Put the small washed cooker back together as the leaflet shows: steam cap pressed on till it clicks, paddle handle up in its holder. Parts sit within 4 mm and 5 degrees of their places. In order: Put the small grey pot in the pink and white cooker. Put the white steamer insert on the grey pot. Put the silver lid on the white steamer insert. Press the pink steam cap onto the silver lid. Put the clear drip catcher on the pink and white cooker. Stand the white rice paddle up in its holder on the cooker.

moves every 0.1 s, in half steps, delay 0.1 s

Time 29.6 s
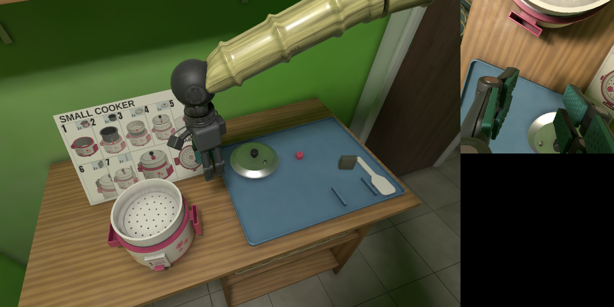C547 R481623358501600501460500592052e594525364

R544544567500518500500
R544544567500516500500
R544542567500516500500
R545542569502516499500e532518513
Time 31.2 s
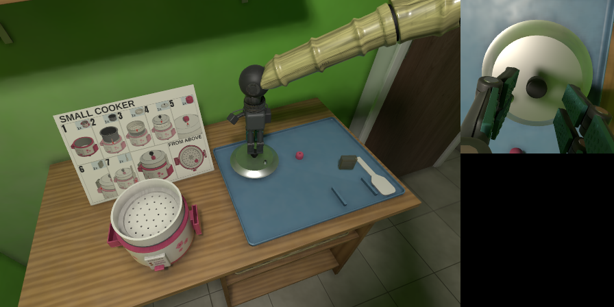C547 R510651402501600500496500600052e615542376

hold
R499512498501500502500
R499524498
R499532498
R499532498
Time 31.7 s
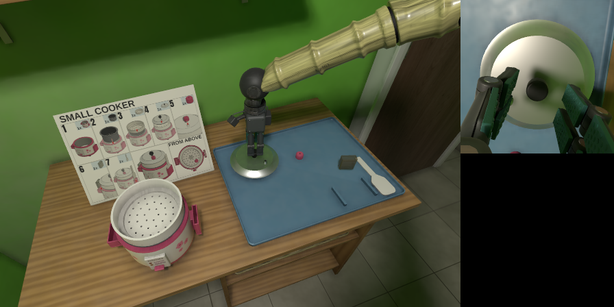C547 R510655402500600500496500600052e614544377

R499524498
R500514500
R500506500
hold
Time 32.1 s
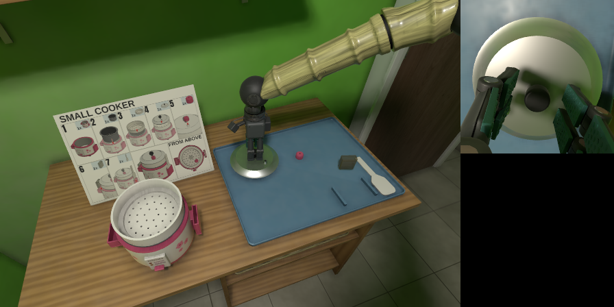C547 R510659402500600500496500600052e614545377

hold
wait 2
R500500500502500499460
R500500500502500499460
R499500498500500500460
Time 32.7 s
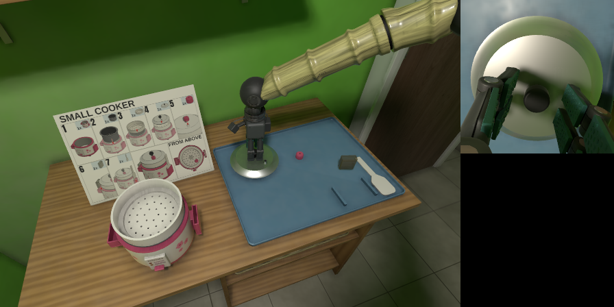C547 R510660402500600501496499600036e613545377

R499500498500500500464
hold
hold
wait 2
R500488500
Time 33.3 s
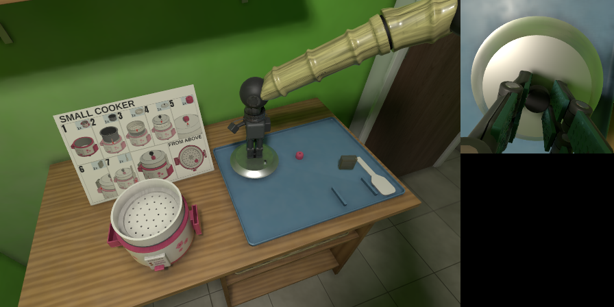C547 R510660402500600500496500600024e613545377

R497474499
R488456490
R477440478
R463432463
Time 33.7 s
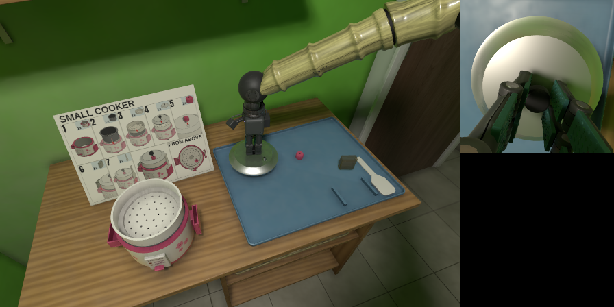C547 R508651400500600501496499600024e613541375

R453430453500498500500
R448428448e467458476
R448428448e465460476
R446428449e465464476
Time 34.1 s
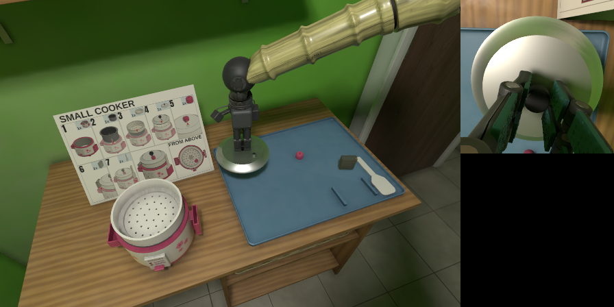C547 R497635389500600501496499600024e607532370

R447430451498498501500e466468477
R447430451
R448432448
R445438447
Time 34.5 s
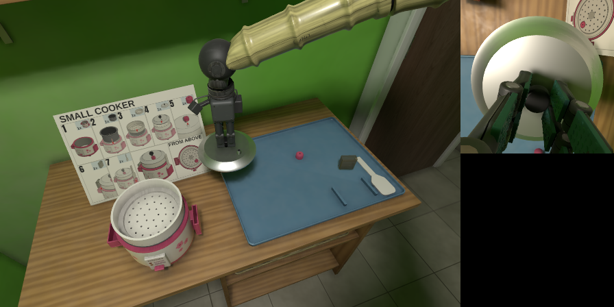C547 R485620378500600500495500600024e599525365

R444446448
R443460447
R443470442500498500500
R440482441
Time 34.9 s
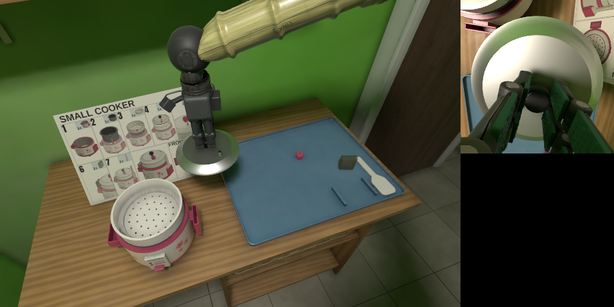C547 R473611366500600501494499600024e589520360

R436490439
R436502439e435494475
R435510437498498501500e434498474
R434514435
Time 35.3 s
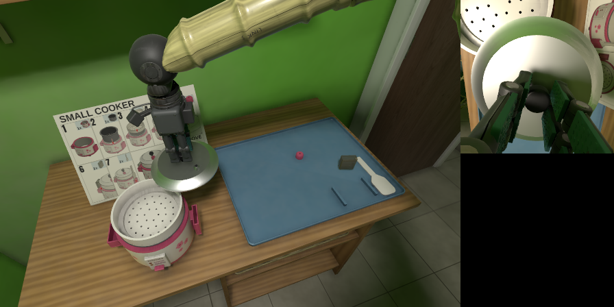C547 R459611352500600500493500600024e574519354

R435514437
R437512440
R443510444
R458508459
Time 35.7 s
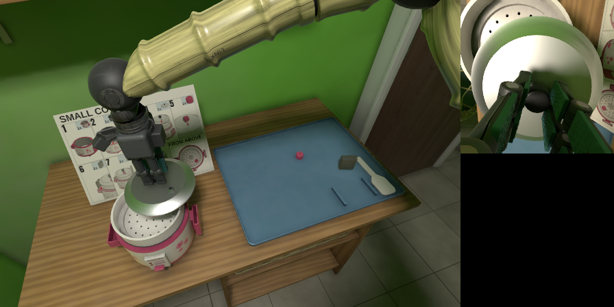C547 R445614339500600500493500600024e560521348

R475506475
R490500489
hold
hold
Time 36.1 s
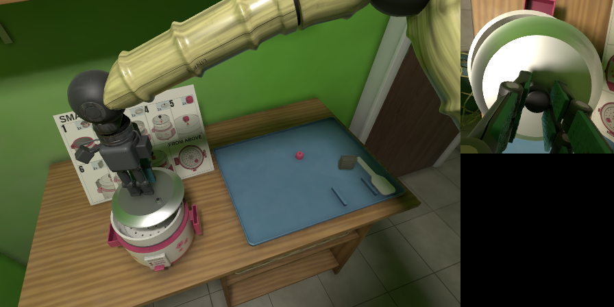C547 R442615336500600500493500600024e556521347

hold
R498500496
R498500492
R497500486
R494500480
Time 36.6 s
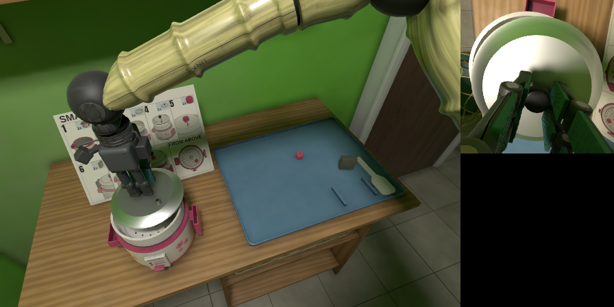C547 R441615335500600500493500600024e556521346

R494502480
R495504487
R499508494
R501510497
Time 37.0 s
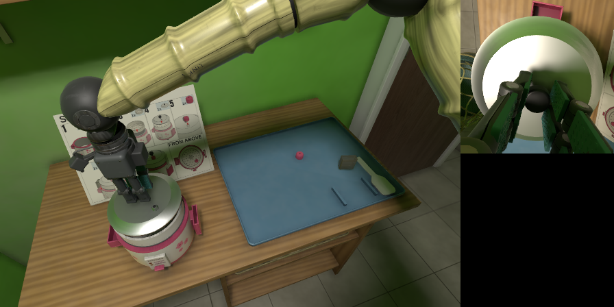C547 R440616331500600500493500600024e554521346

R499514498
R499514498e494500497
R500512500
R502508499
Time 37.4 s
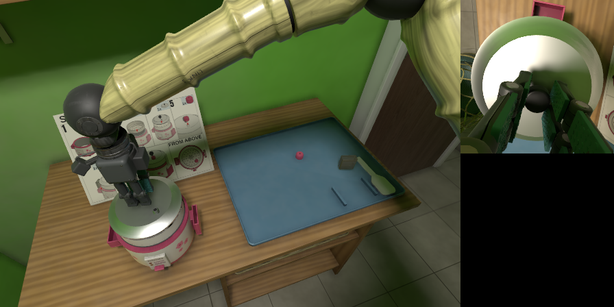C547 R440619331500600500493500600024e553522345

R502506499
hold
hold
R500500500500500500522
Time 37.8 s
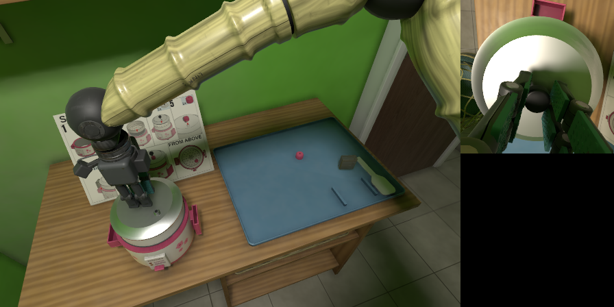C547 R440620331500600500493500600024e553522345

hold
hold
hold
hold
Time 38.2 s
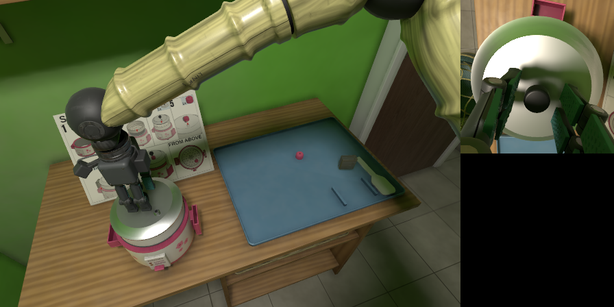C547 R440620331500600500493500600046e553522345

hold
R500490500
R501478502500500500493
R510466506
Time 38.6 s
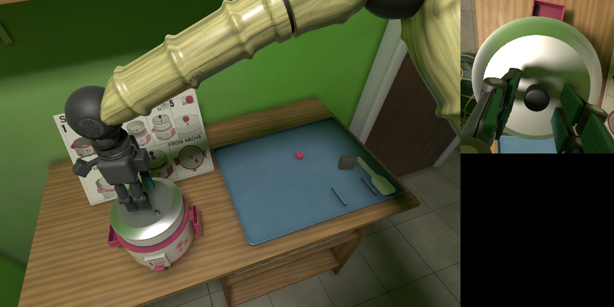C547 R440617331500600500493500600044e554521345

R525460514500502500500
R551464532500506500500
R572474548500510500500
R583480556500512500500e585478523
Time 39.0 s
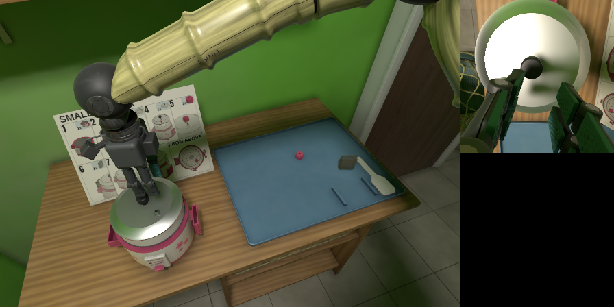C547 R451610338499600500497500600039e566517348

R587482558499512498500e585480521
R586486557499510498500e585486521
R582496554499510498500e582492518
R581504555499512498500
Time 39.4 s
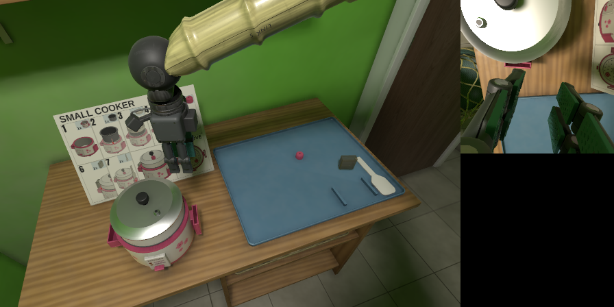C547 R469608350499600500506500600039e585514353

R579512551499512498500
R576522550500510500500
R573532550502510499500
R572540546501510497500
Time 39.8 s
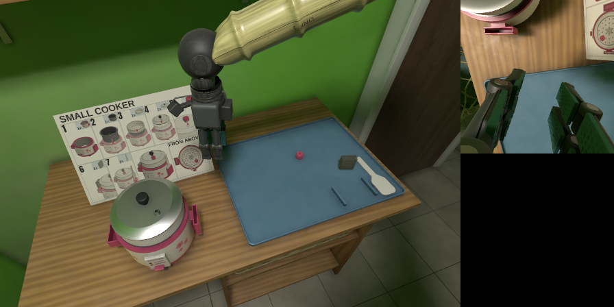C547 R487612362499600500514500599039e601515357

R569546545499510498500
R569550545500512500500
R569552545502512499500e549514512
R569550545502510499500e547514512
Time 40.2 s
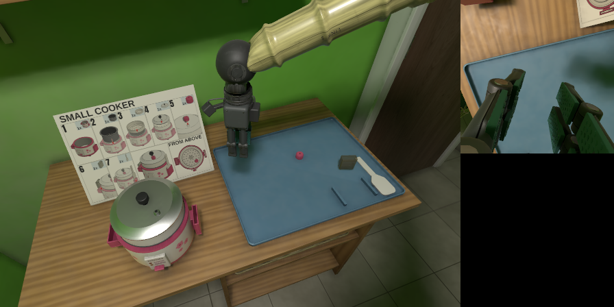C547 R502623372499600500523500597039e613519361

R568550543499510498500e549518512
R568550543500510500500e550522514
R569550545502510499500
R569550545500510500500
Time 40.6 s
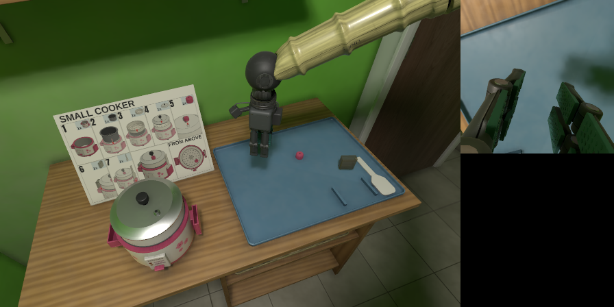C547 R517634382499600500530500595039e624524364

R568550543500510500500
R569550545502510499500
R569550545501512497500
R568550543499512498500
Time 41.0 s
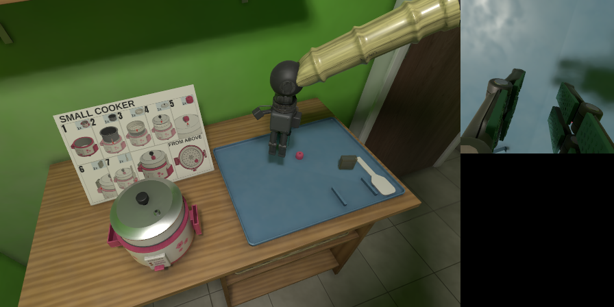C547 R533646392500600500538501593039e635531367

R568550543500510500500
R567548542502510499500
R561544538502510499500
R543534530
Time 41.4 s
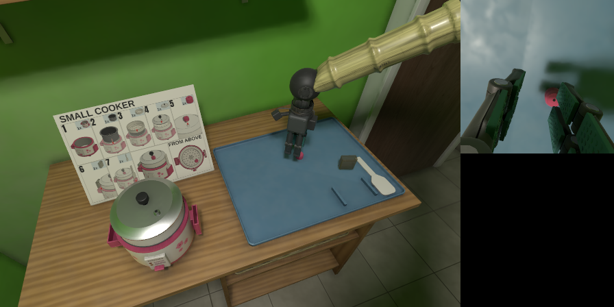C547 R547656402499600499545501589039e645537369

R528520519502504499500
R514508509
hold
hold
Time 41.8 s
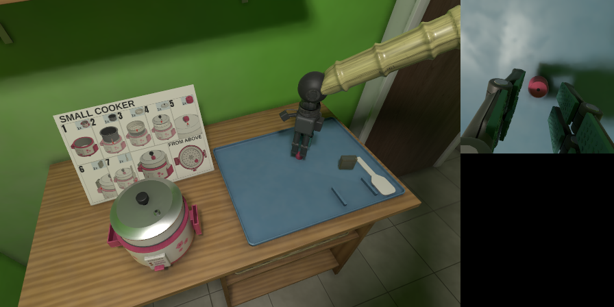C547 R551659404500600500546500589039e648539369

R497498499
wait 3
R497498499
hold
hold
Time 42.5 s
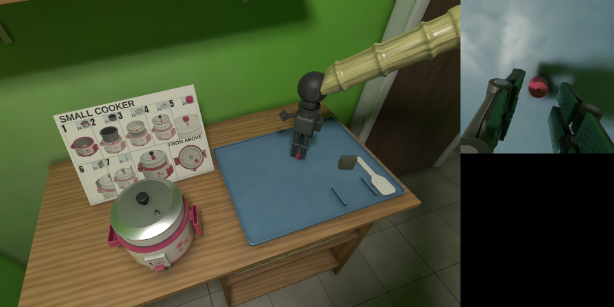C547 R551659404500600500546500589039e647539369

hold
R501510502
R501524502
R501532502
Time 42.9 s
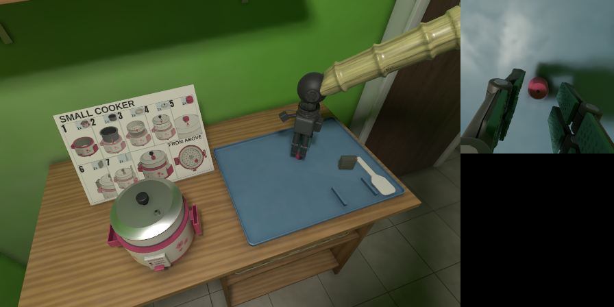C547 R551662405500600500546500589039e646540370

R501532502
R500524500
R499516498498500501500
hold
